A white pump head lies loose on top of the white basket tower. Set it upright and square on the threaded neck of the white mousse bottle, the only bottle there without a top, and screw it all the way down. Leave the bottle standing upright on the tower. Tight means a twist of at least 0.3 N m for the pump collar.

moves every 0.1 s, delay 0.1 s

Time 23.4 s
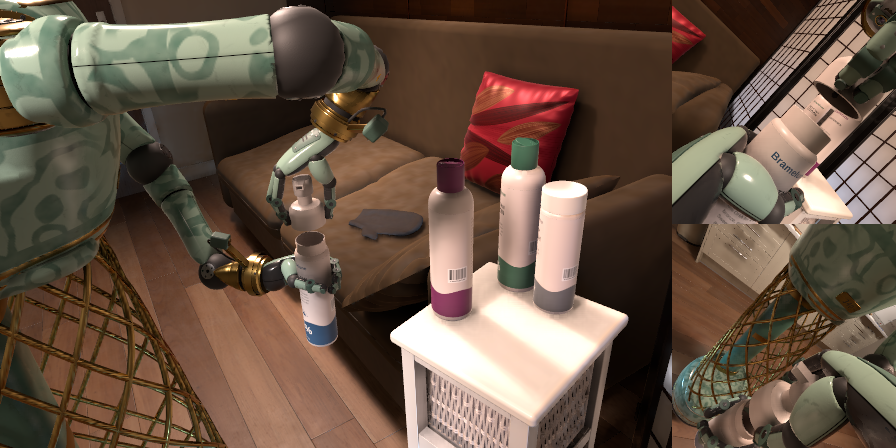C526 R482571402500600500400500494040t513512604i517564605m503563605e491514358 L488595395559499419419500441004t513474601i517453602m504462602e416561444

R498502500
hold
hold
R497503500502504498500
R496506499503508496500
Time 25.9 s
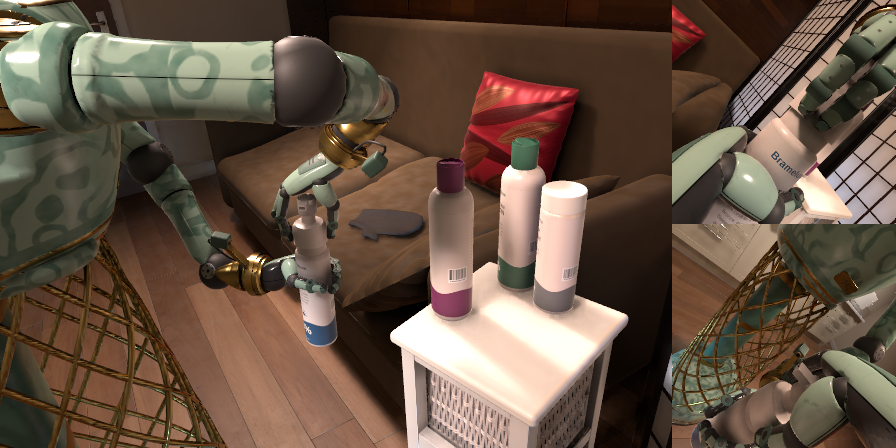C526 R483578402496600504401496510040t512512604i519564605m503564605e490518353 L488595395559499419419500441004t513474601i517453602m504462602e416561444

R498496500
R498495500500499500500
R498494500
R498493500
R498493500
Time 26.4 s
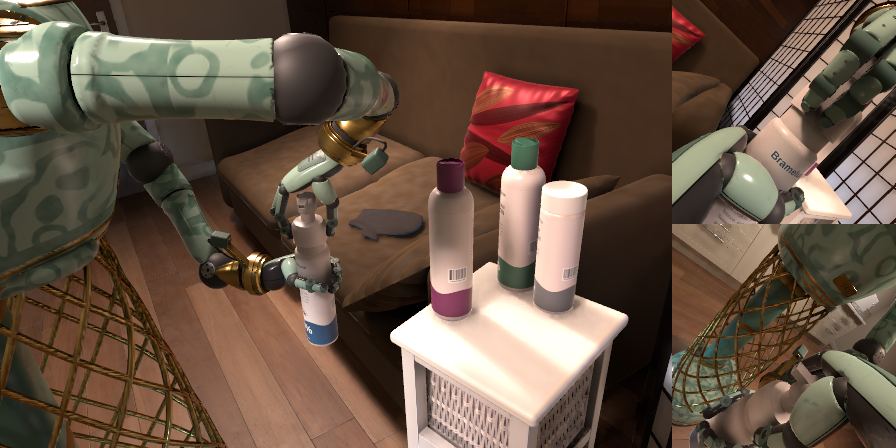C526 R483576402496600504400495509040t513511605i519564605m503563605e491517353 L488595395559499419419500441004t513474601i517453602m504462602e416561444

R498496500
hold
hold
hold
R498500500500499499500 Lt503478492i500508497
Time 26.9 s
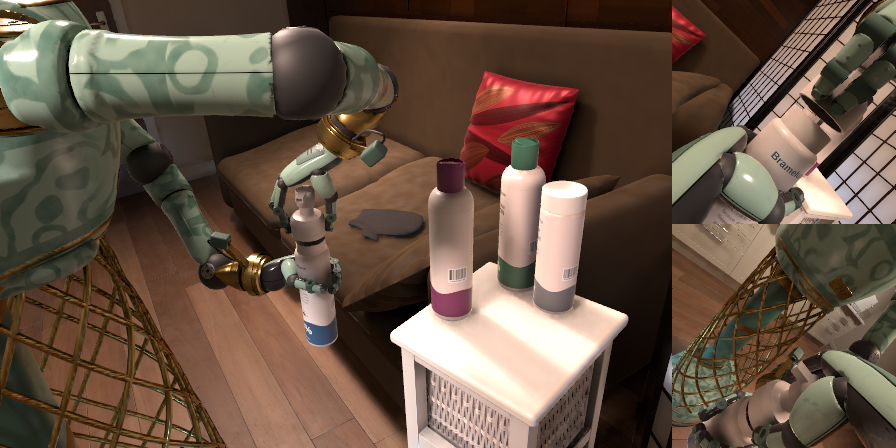C526 R483574402496600504401495509040t514511605i518564605m503563605e491516353 L488595395559499419419500441004t513474601i517453602m504462602e416561444

hold
R495503500499500495500
R493506501499500490500
R495506501500500492500t501526494
R497504500
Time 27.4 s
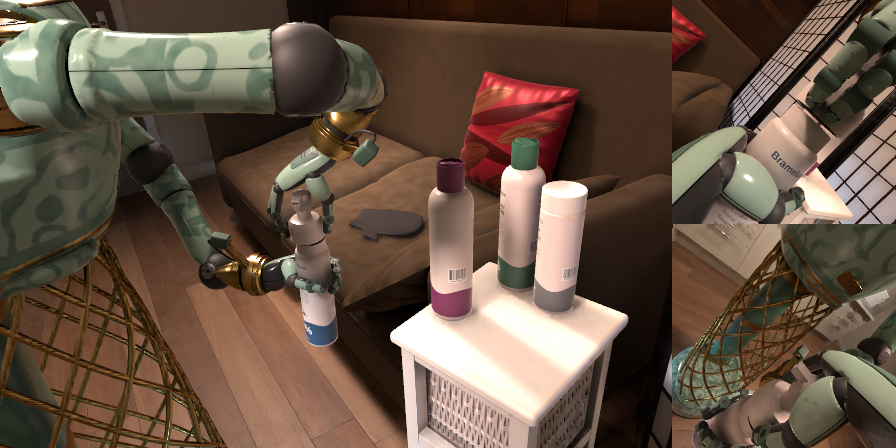C526 R482576402504600503400503508039t514511605i518564605m503563605e491515353 L488595395559499419419500441004t514474601i518453601m504462602e416561444

R501502500
R503502500500500502500
R503502500500498505500
R501501500500495506500
R500501499500492505500
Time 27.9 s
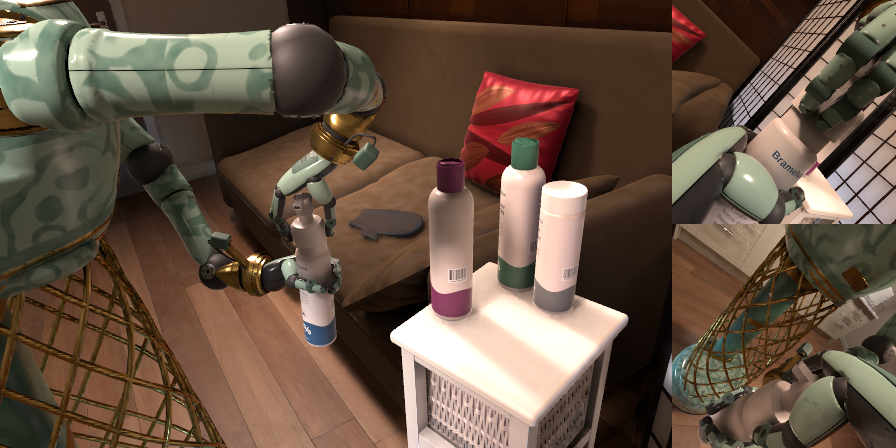C526 R483577402501600503400501506039t514511605i518564605m503563605e491516354 L488595395559499419419500441004t514474601i518453601m504462602e416561444

R499502499500493504500t500526494
R499502500500508503500
R499500501500522502500
R498500500500512501500
R498501500500495500500e499505507
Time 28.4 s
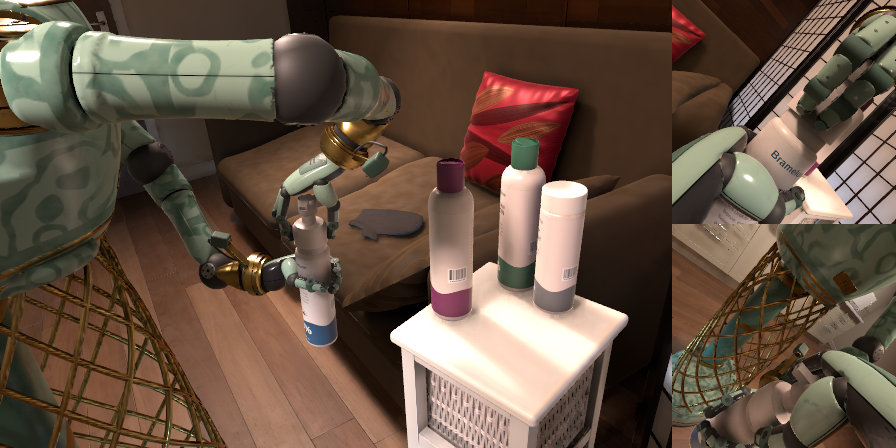C526 R483578402495600504401494515040t510512604i519564605m503564605e491517353 L488595395559499419419500441004t514474601i518453601m504462602e416561444

R497501501500492500500e499507510
Rt505525495
R498500500
hold
hold
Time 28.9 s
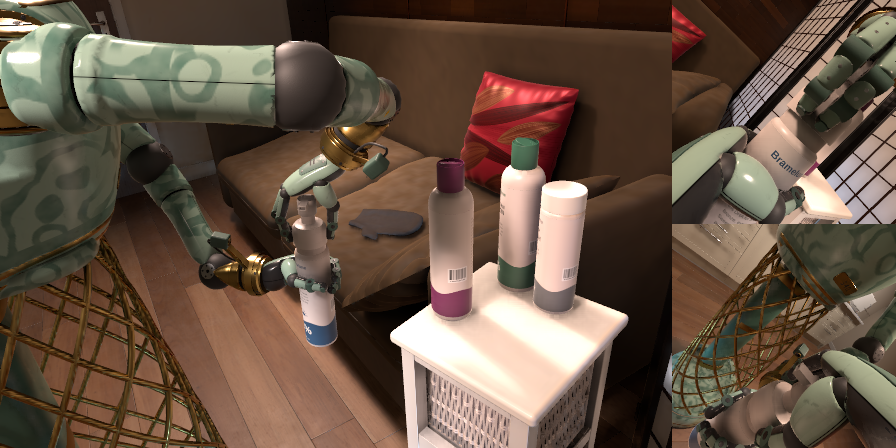C526 R483578402494600504401494509040t511511604i519564605m503564605e490519354 L488595395559499419419500441004t514474601i518453601m504462602e416561444

R498502500500498500500
R497504500500496500500 Lt500478493i500507499m500508496
R497505501500496499500t505526494i498484497
R498504500500497499500
R498504500500502500500 Lt502477492i499509497
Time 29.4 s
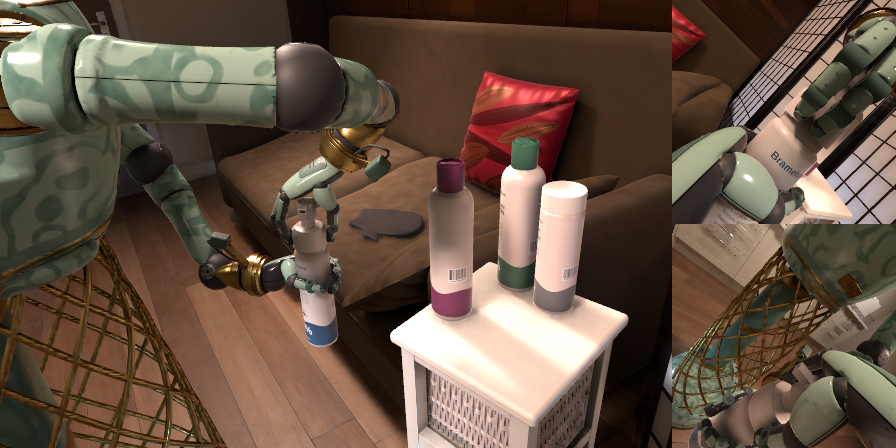C526 R482579402495600504400494505040t512511605i518564605m503563605e490519355 L488595395559499419419500441005t513474601i518452603m504462602e416561444

R498504500500506501500
R498504500500502500500
R498505500500498500500
R498504500499505500500
R498503500499515500500
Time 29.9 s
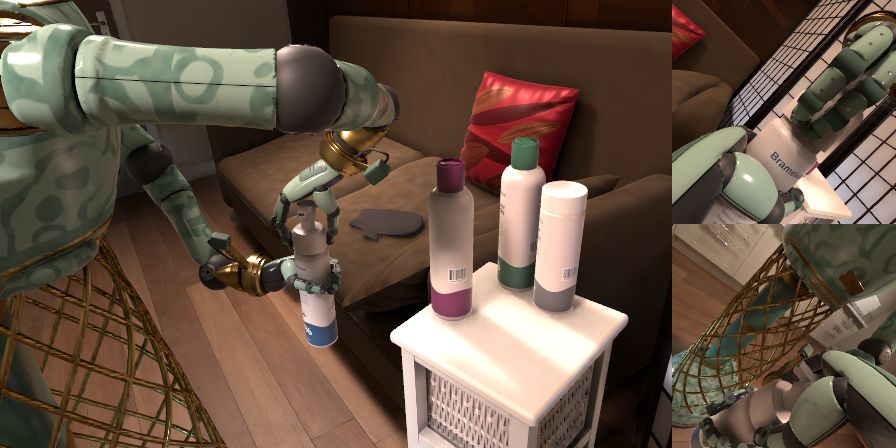C526 R482580402494600504400494506039t513512604i518564605m503563605e490520355 L488595395559498419419500441005t512474601i518452602m504462602e416561443

R499503500499522501500
R499502500499524501500
R499502501500517501500
Rt511525495m500488497
R499503501500503500500
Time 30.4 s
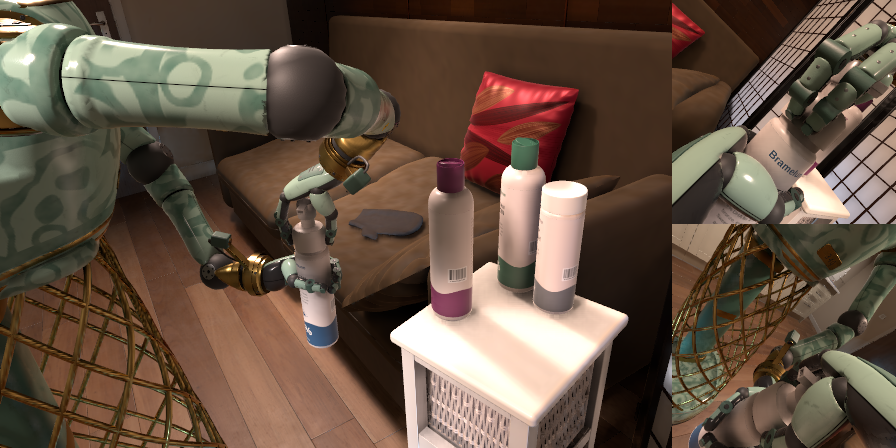C526 R482580402494600504407493537039t506512604i519563605m504565605e490519348 L488595395558497418418499442004t513474601i518452602m504462602e417561444

Rt514525495
hold
R499502501500500500500t515525494
R499502500500488499500
R499501500501477499500t516526494
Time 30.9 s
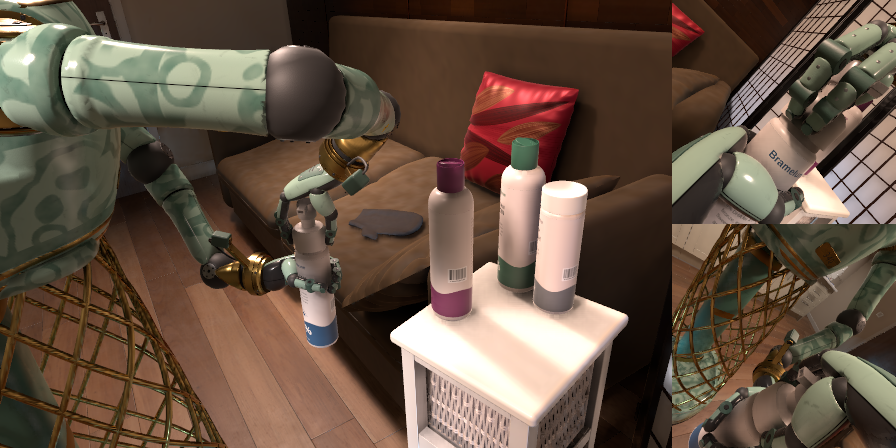C526 R482580402494600504406493533039t508512604i519563605m504565605e490519350 L488595395557498418418499443004t513474601i518452602m504462602e417561444

R498502501501476499500
R498503501501481499500
R498504500500493500500t505526494m499491497
R498505499499504500500 Lt504478493i499509497
R498505498500502500500t500526494
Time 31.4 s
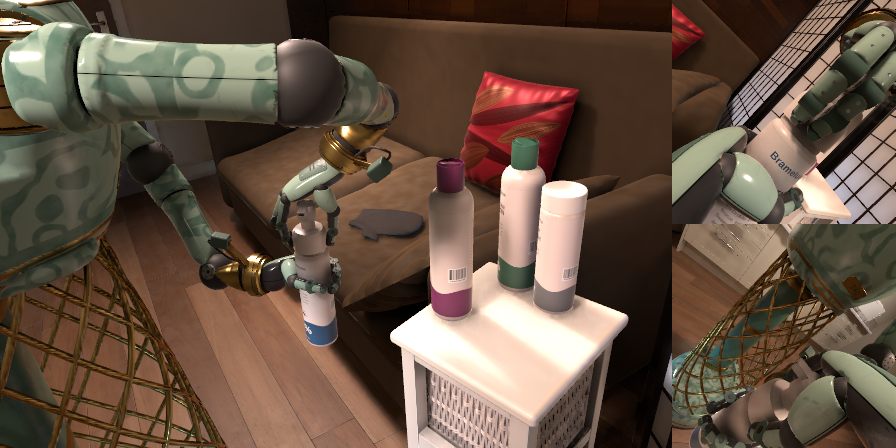C526 R482580403494600504400494503039t518511604i518564605m503562605e490519356 L488595395558498419419500442004t512474601i518452602m504462602e416561443

R498505499500497500500
R498505500499505500500e499507499
R499504501499518500500e500506488
R499502500499526501500t501526494m501492498e500503480
R499500500499527501500
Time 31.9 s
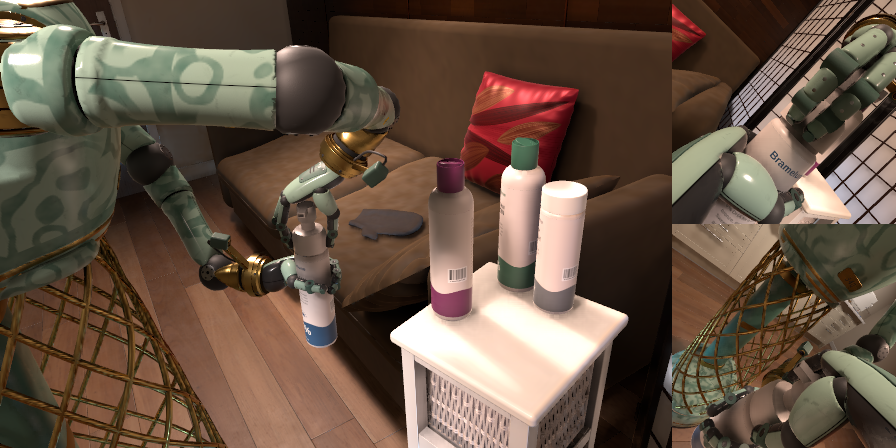C526 R482580403495600503401494514039t514511604i518564605m502563605e490520354 L488595395559498419419500441004t513474601i517452602m504462602e416561444

R499500500500517501500
R499501501500507500500t511525495m500488497
hold
Rt514525495i498484496
R499502501500500500500
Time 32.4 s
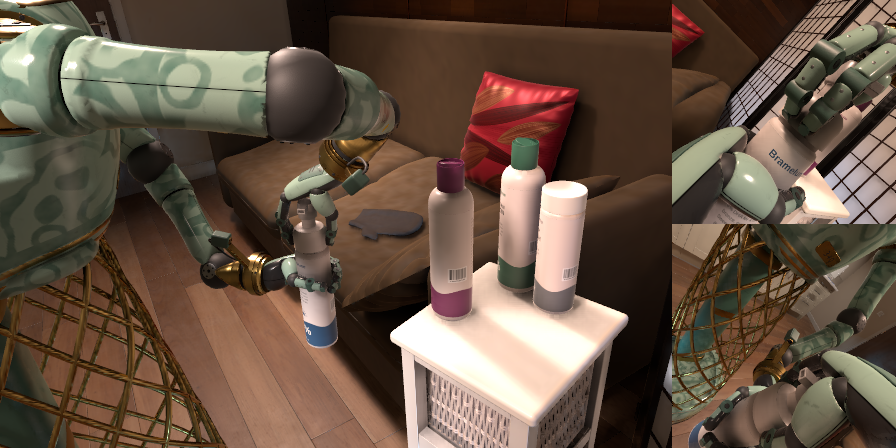C526 R482580402495600504407494537039t507512604i519563605m503565605e490519348 L488594395558498418418500442004t514474601i517452602m504462602e417560444

R499501500501489500500t515526494
R498500499501477499500
R498501500501474499500
R498502501501478499500
R498503500500493500500t505527494m500492498
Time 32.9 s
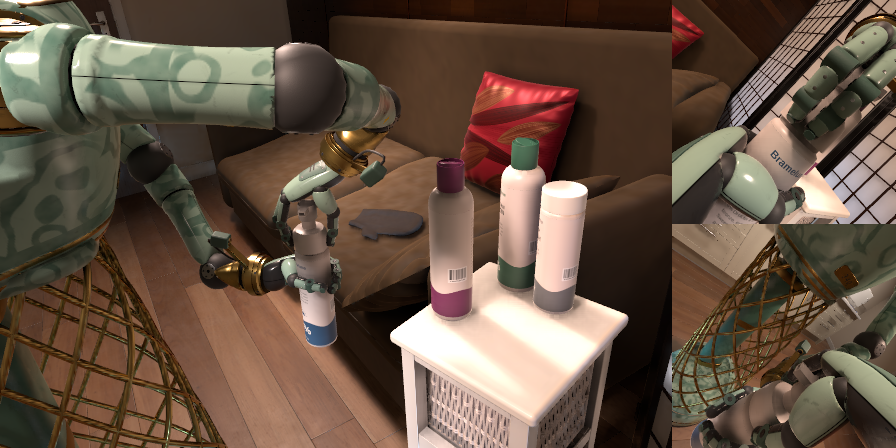C526 R482580402494600504400494504039t518511604i518563605m503562605e490519357 L488595395558498419419500442004t513474601i517452602m504462602e417561444

R498504499499506500500t501527494m501493498
R498505498500503500500
R498505499500497500500t500527494
R498505500499506500500
R498504501499519500500e500506486
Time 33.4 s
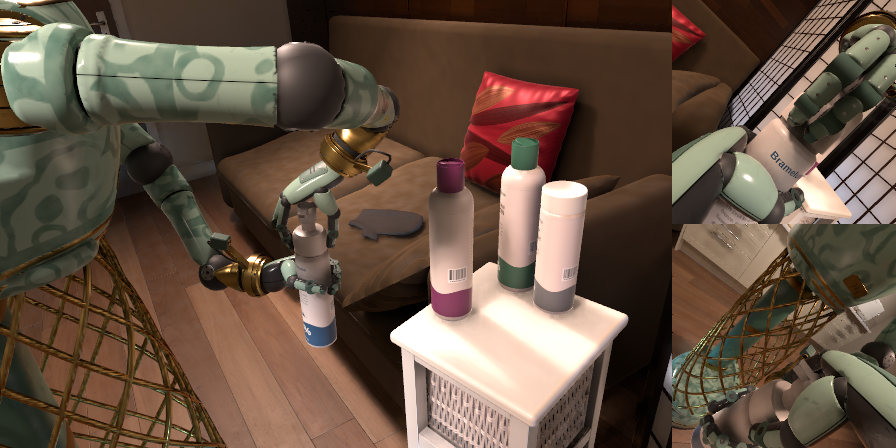C526 R482581402494600504400494502039t518511604i517564605m503562605e490519357 L488595395559498419419500441004t513474601i517452602m504462602e416561443

R499501500499525501500t500526494
R499500499499526501500
R499500500499517501500
R499501501500507501500t510525495m500488497
hold
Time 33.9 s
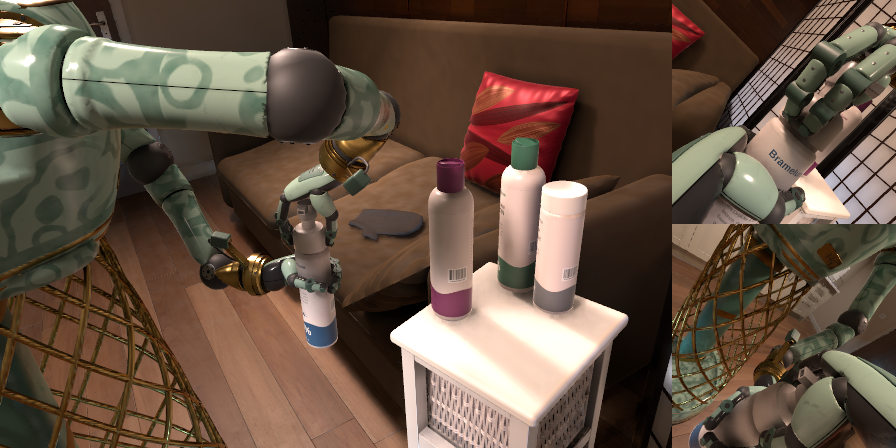C526 R482580402495600504407494536039t507512604i519563605m504565606e490519348 L488595395558498419419500442004t514474601i517452602m504462602e417561444

Rt513525495
hold
R499499500500499499500t514526494
R499497500500495499500
R499496500500494500500 Lt501477492i501510497
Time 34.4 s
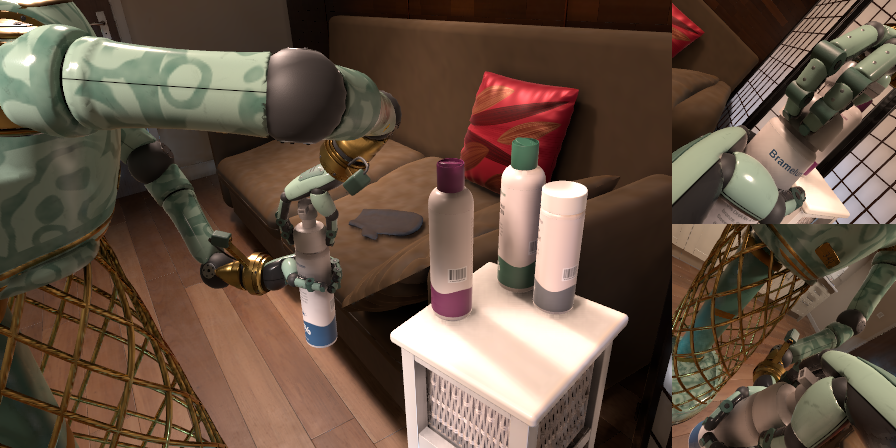C526 R482580402495600504406494534039t509512604i519563605m504564606e490519349 L488594395558498418418500442004t514474601i517452602m504463602e417561444

R499494501501494500500t513526494
R498493501501493500500
R498492500500493500500 Li499508497
R498491500500493500500
R499490500501493500500
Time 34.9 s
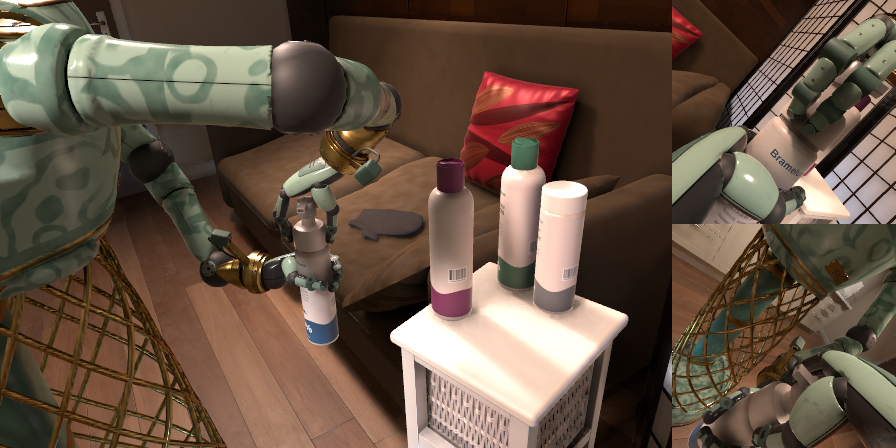C526 R482578402495600504402494519040t515511604i518563605m503562606e490518352 L488594395558499419419500442004t515474601i519452602m504462602e417561445

R498489500501493500500t507528494m500492497
R498489500500494500500t499527494 Lt501477492i499511496m500506497
R498490500500496500500
hold
Rt499523495i500486497m501493498
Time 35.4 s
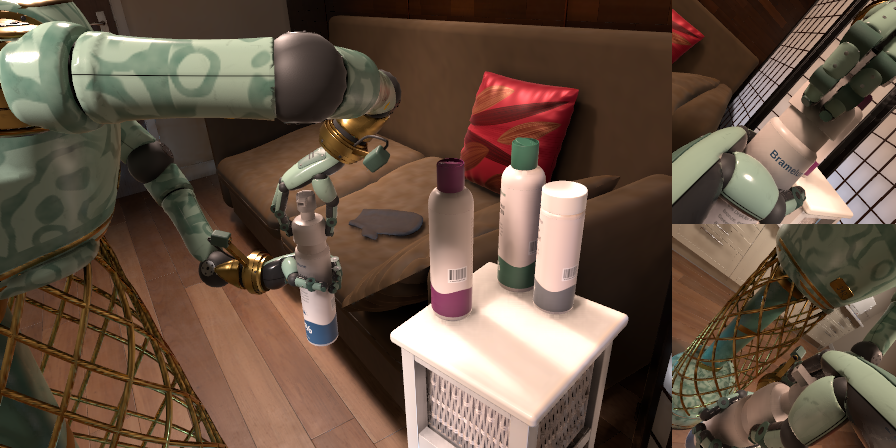C526 R482575402494600504400494507039t516511605i517563605m503562605e491517354 L488595395559500419419500441004t514474601i518453602m504462602e416561444

Rt500518497i500489498m501494499
hold
hold
R499501500t501519497m500493498
R499502499
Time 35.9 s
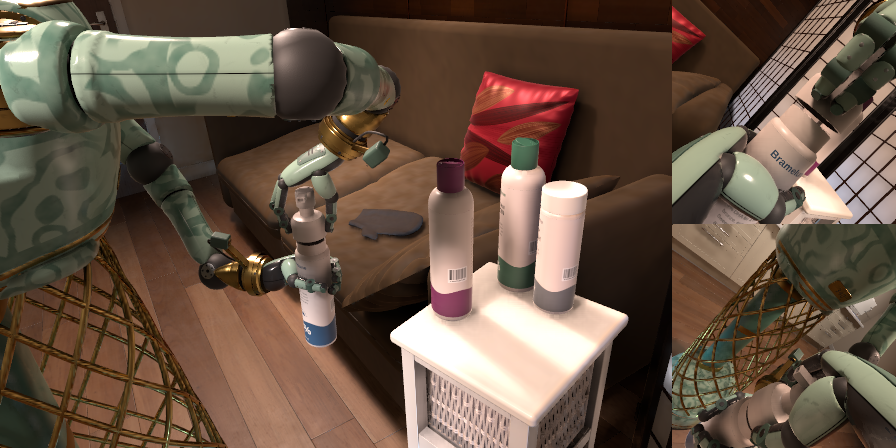C526 R482574402494600504400494508040t515511605i518563605m503563605e491516354 L488595395559499419419500441004t514474601i518453602m503462602e416561444

hold
hold
Rt502519497
hold
R497499501500503498500
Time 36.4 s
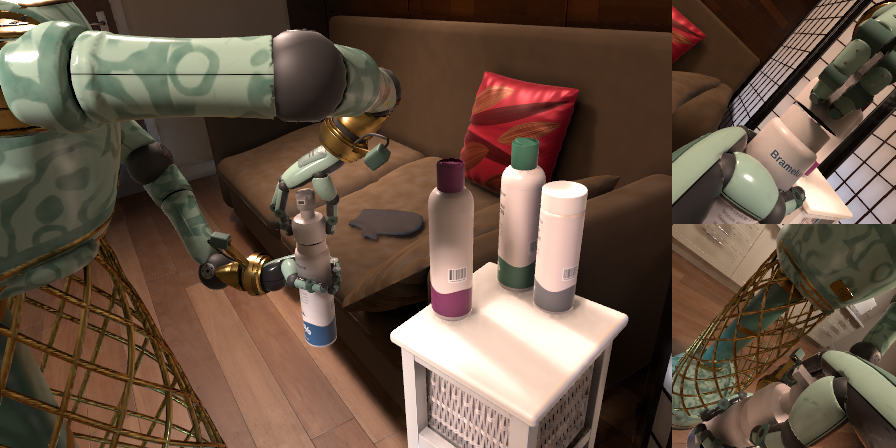C526 R483575402494600504400494508040t516511605i518563605m503562605e491517354 L488595395559499419419500441004t514474601i518453602m503462602e416561444

R494499501500507495500
R491500501501509494500
R490500502501509494500
R493501502501507496500
R496502501
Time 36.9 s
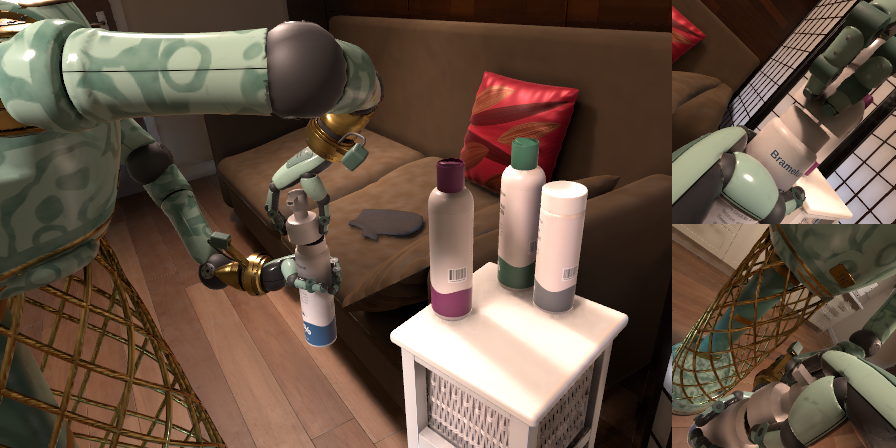C526 R480575403503600505402502520039t517511605i518563605m503562605e491514349 L488595395559499419419500441004t514474601i518453602m503462602e416561444

R499503500500501500500
R503502500e500505503 Lt503477492i499510497
R503501500500499502500e499508502
R501500500500497506500e499507505
R500500500500494507500
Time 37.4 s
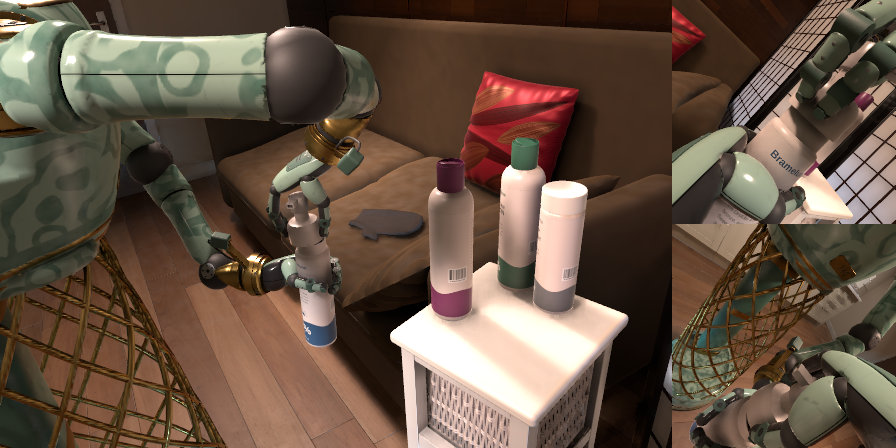C526 R481576403503600505403501522039t517511605i518563605m503562605e491516348 L488595395559499419419500441004t514474601i518453602m503462602e416561444

R500501500500491505500
R499501500500499503500
R499501500500517502500t501520496i499488497
R498501500500519501500t502523496i499486497
R497502499500503500500t502525495i499485496m501493498
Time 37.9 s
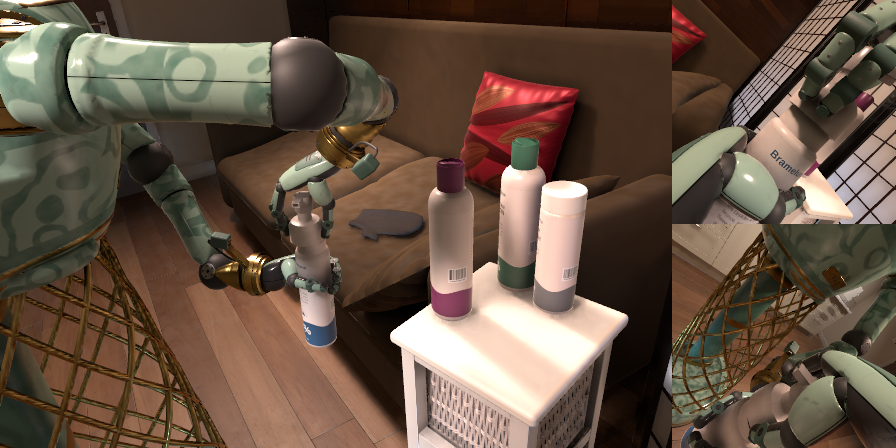C526 R482576403494600506405492529039t517511604i518563605m503562605e490518347 L488595395559499419419500441004t514474601i518452602m503462602e416561444

R497502500500493500500t502526494i499484496m501492498
Rt501526494
R498502500500498500500t499526494
hold
R498501499
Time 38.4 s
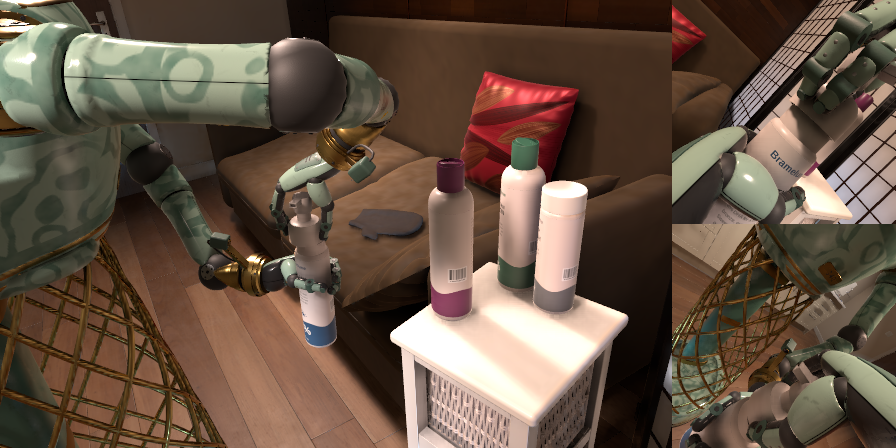C526 R481576403493600506403492524038t520511604i517563605m503562605e490518349 L488595395559498419419500441004t514474601i518453602m503462602e416561443

R498500499
R498498500
R498497500
R497495500500499500500t498522496i500486497m501494499
R498494500t497518497i500488498m501495499
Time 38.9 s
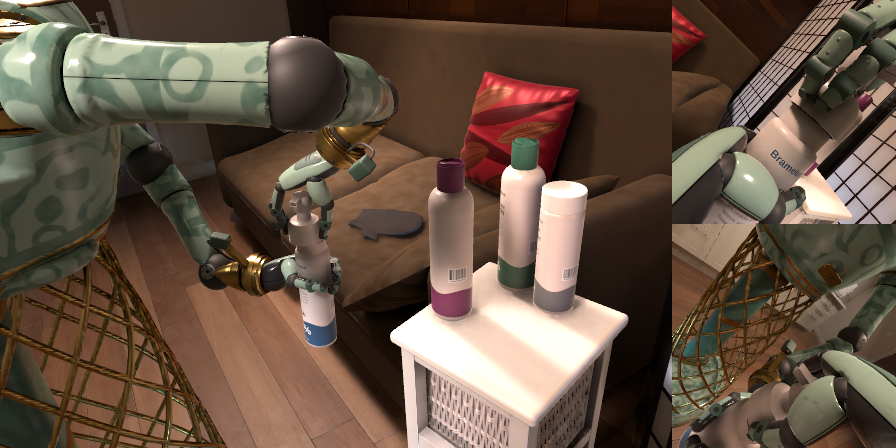C526 R481576403493600506403492524038t520511604i517563605m503562605e490517349 L488595395559499419419500441004t515474601i518453602m503462602e416561444

R498494500500499500500
R498496500 Li499511495m501507496
R498498500
hold
Li499509497m501506497
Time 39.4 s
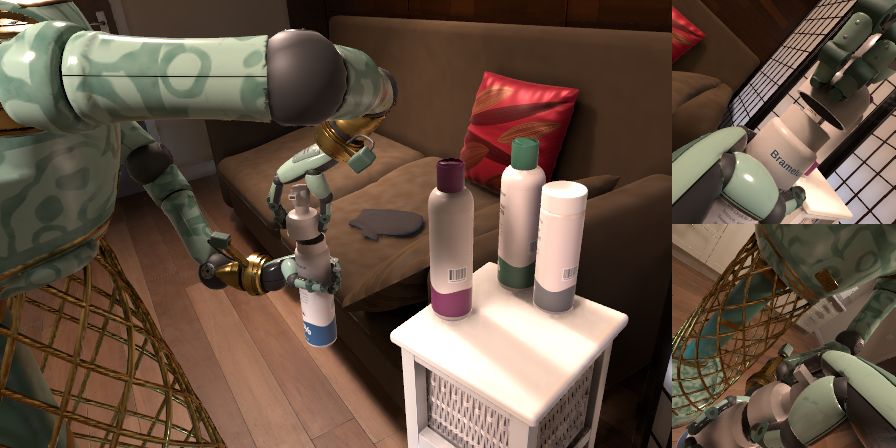C526 R481573403493600506403492523039t518511605i517564605m503562605e491516349 L488595395559499419419500441003t515474601i518454601m504463602e416561444

hold
R498501500500496498500
R499503500499488496500
R499504500499483495500
R499504500499482495500e499503516
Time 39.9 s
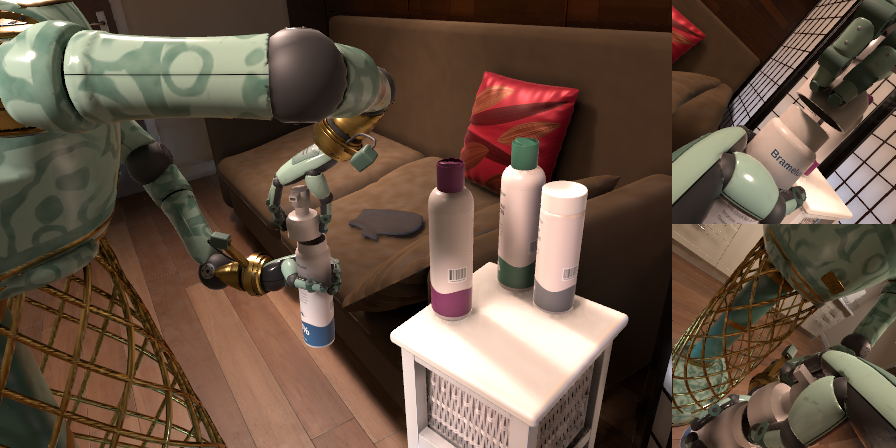C526 R481574402496600505401495511039t518511605i517564605m503562605e491516353 L488595395559499419419500441003t515474601i517454601m503463602e416561444

R498503500499486496500
R498504500500493498500
R500503499
R502502499
R503501499500499502500
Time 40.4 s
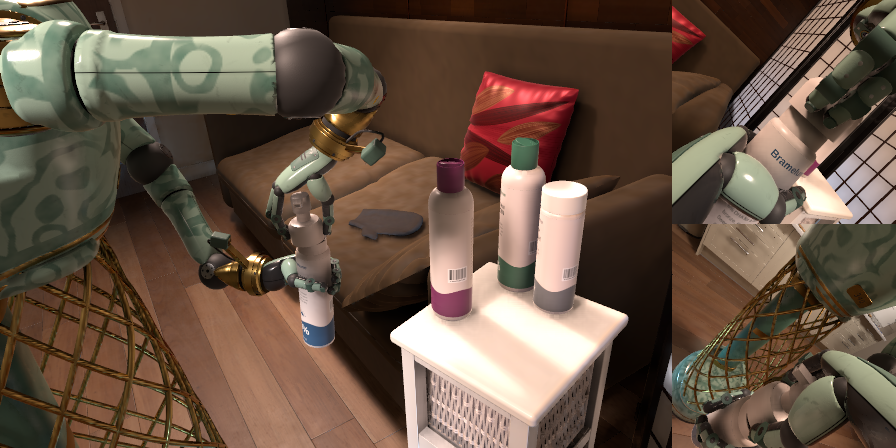C526 R482576402500600504400500494039t517511605i517564605m503563605e490517356 L488595395559499419419500441003t515474601i517454601m503463602e416561444

R502501500501497506500
R500501500502495506500t500518497
R499501499501492505500t501520496i500486497m500493498
R499501499500499503500t501523496i500484497m500492498
R498501500500517502500t500525495i500483496
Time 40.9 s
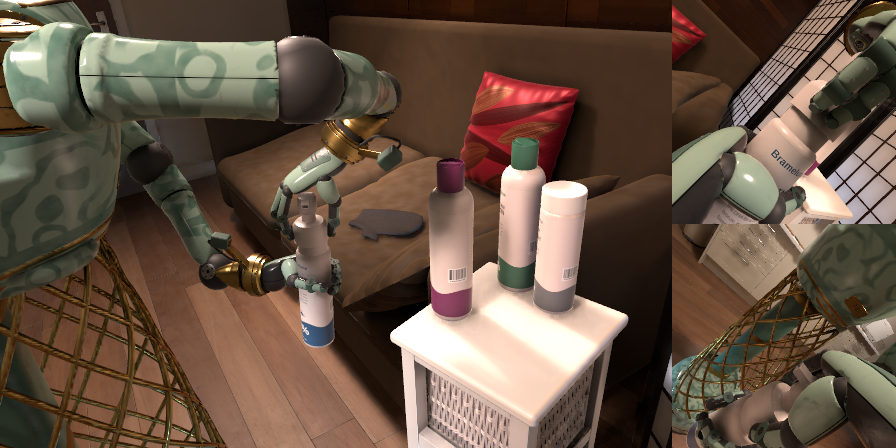C526 R483576402490599506401491486039t518511604i517564605m503562605e490519359 L488595395559499419419500441003t514474601i517454601m503463602e416561444

R498502500500519501500m501492498
R498502499500502501500
R497502500500493500500
R497502501500495500500
hold
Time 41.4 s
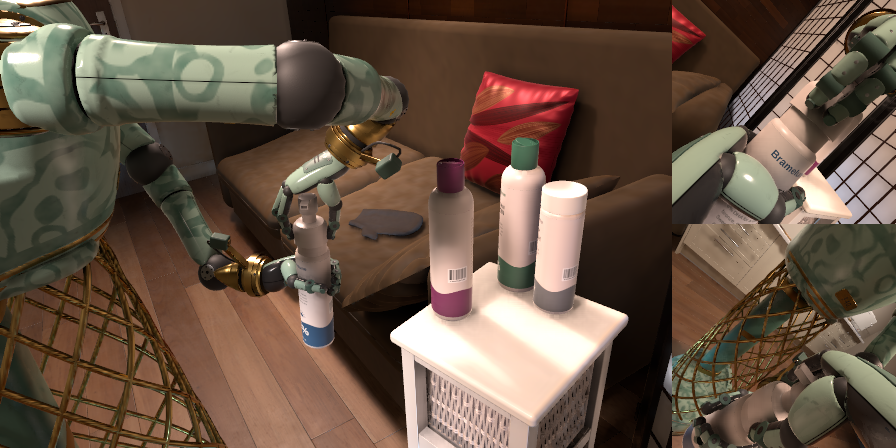C526 R483577402489599507401489497039t519511605i518563605m503562605e490519357 L488595395559498419419500441003t514474601i517454601m503463602e416561443

hold
Rt499523496i499486497m501494499
R498499499t499526494i499484496m501493498
R498497500
R498495500500499499500t499523496i499486497
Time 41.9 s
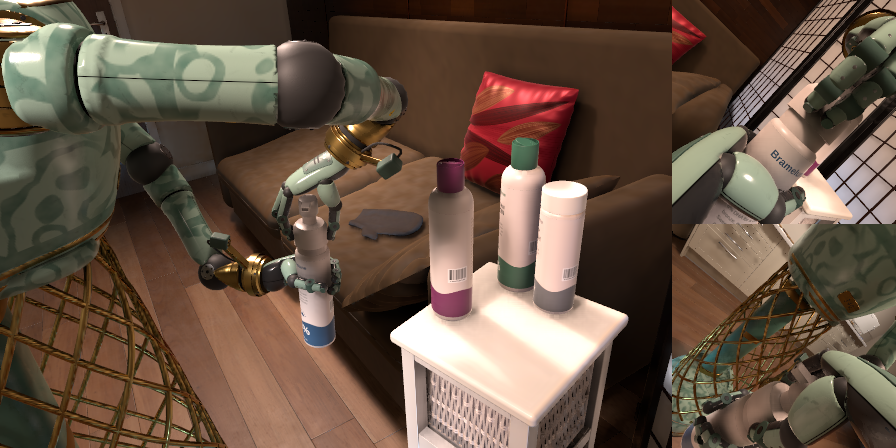C526 R483577402489599507401489496039t518511605i518563605m503562605e490519357 L488595395559499419419500441003t514474601i517454601m503463602e416561444

R497494500t499518497i499488498m500495499
R497494500500499500500t499521496i500487497m500494498
R498494500t499519497i500488498m500495499
R499496500
R499498500 Lt501476491i500509497
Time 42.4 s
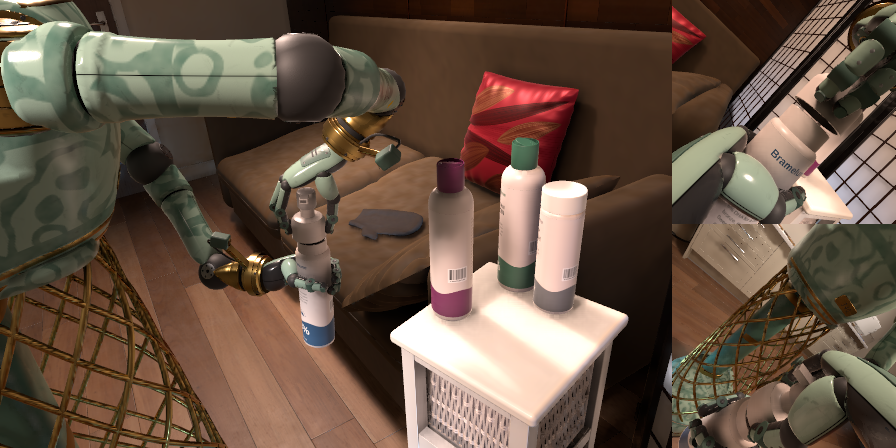C526 R482574402489599507401490495039t518511605i518563605m503562605e490517356 L488595395559499419419500441003t515474601i517454601m503463602e416561444

Rt499518497
hold
hold
hold
hold
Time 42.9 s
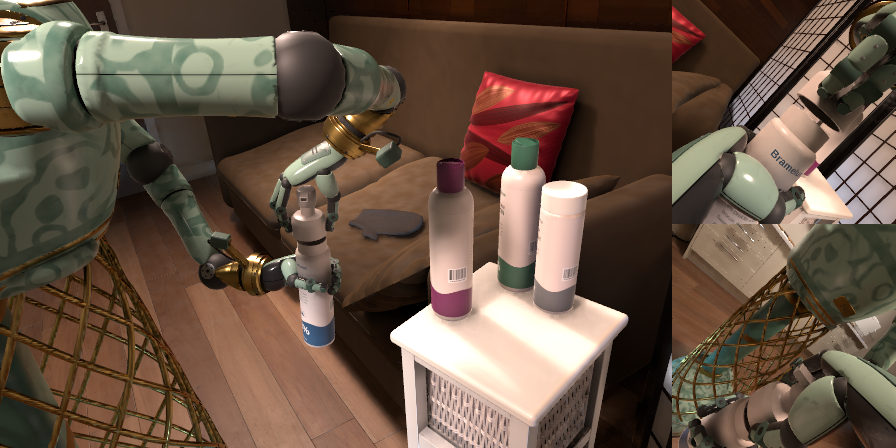C526 R483574402489599507401489495039t518511605i518564605m503562606e490517356 L488595395559499419419500441003t514474601i517454601m503463602e416561444

R498499500
hold
R498499500
hold
hold
R496503499501493496500
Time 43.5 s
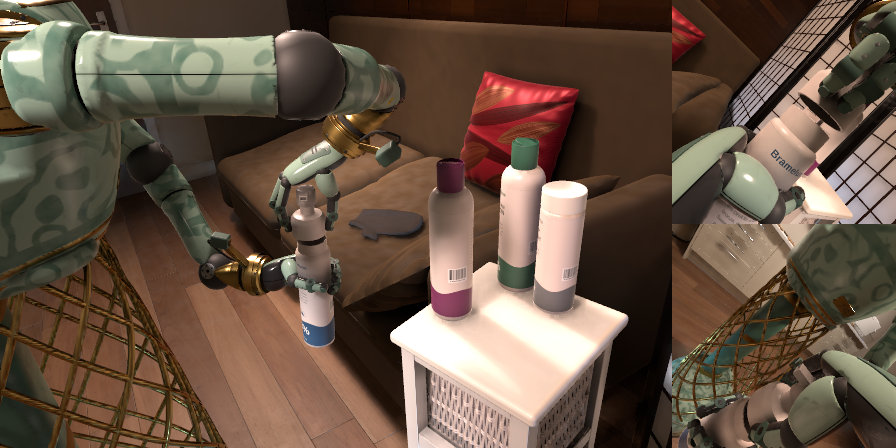C526 R483574402489599507401489495039t518511605i518564605m503562606e490517356 L488595395559499419419500441003t514474601i517454601m503463602e416561444

R495506499501487493500
R496506500501491495500
R497505501500497498500
R500503500
R503501500500500501500
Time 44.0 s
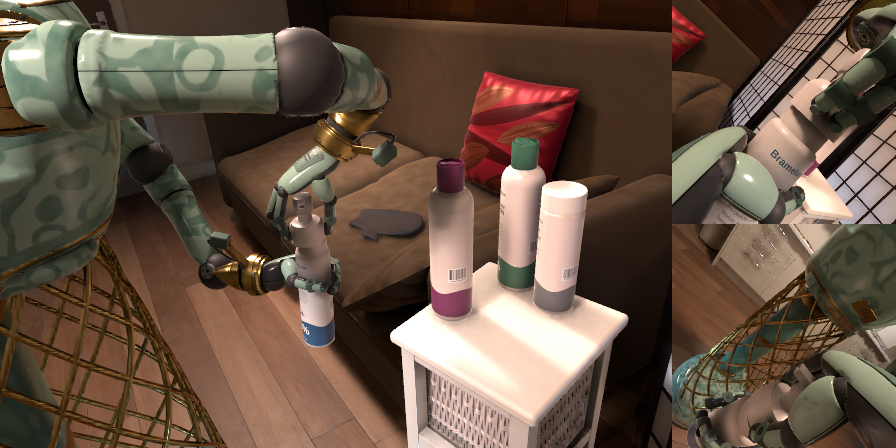C526 R482576402495600507402496482039t518511605i518564605m503563606e490517358 L488595395559499419419500441003t514474601i517453601m503463602e416561444

R503501500500498504500t500519497i499487497m501494498
R501501500500496507500
R500501500500493506500t500521496i499485496m501492498
R499501500500493504500t500524495i500483496
R498501500499507502500t499525495i500482496m501491498e499508499
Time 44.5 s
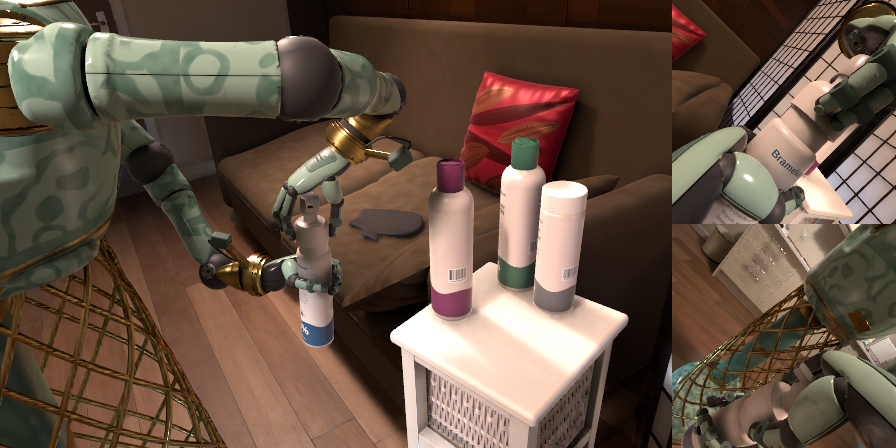C526 R483577402486599506404488475039t519512605i517564605m503562605e489519362 L488595395559499419419500441003t514474601i516453601m503463602e416561444

R498501500498521502500
R498502499499512501500
R497503499500496500500
R497503500500493500500
R497502501500497500500
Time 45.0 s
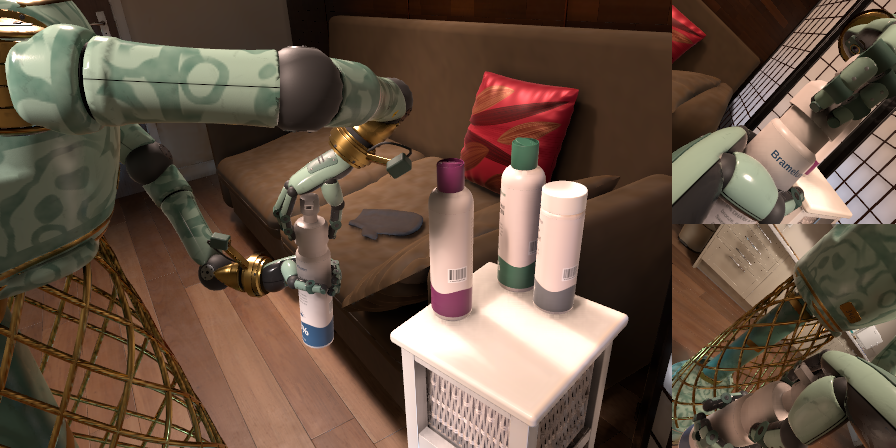C526 R483577402484599507402486485039t518512605i518563605m503562605e489520360 L488595395559499419419500441003t513474601i516453601m503463602e416561443

hold
hold
R498500498500499500500
R498498499
R498496500
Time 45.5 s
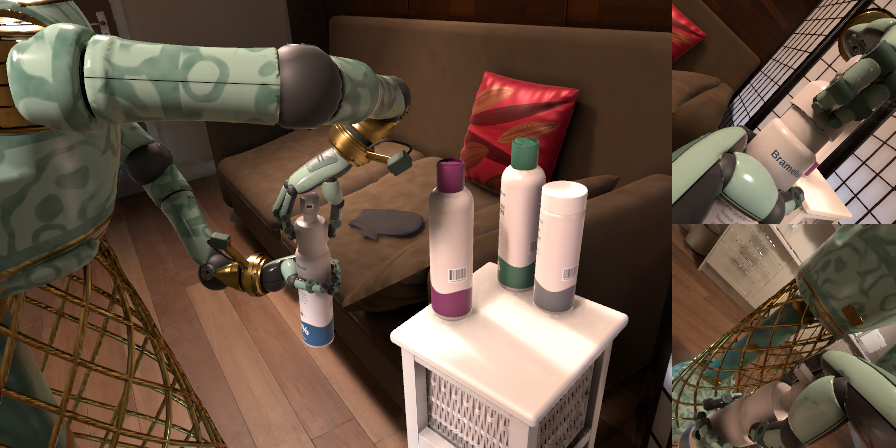C526 R483576402485599506402486483039t518511605i518563605m503562605e489520361 L488595395559498419419500441003t513474601i516453601m503463602e416561443

R497495500500499500500
R497495499t500522496i499485497m500493498
R498495499500499500500t499518497i499488498m500495499
hold
R498498500
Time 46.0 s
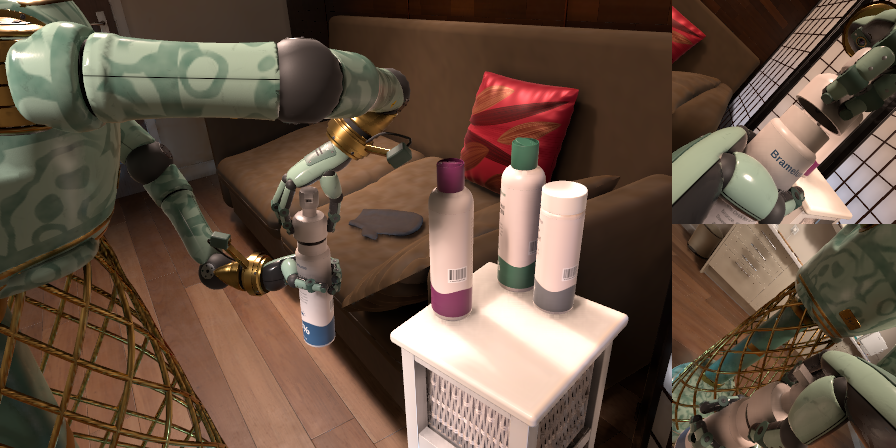C526 R483574402485599506403486482039t518511605i517564605m503562606e490519360 L488595395559499419419500441003t513474601i517453601m503463602e416561443

Rm501494498
hold
R498500500500501500500
R497501500501506499500
R497501500501511497500
